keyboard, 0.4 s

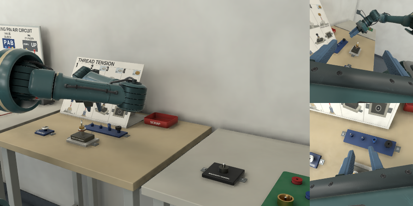R -253 448 1427, 5 77 63, 100 -1 -6, 33. L -602 332 1508, 93 7 -37, -36 -6 -93, 110. Base. Camera 574, 0 29 96, 100 1 0

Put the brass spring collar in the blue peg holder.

R> a39 f14 s43
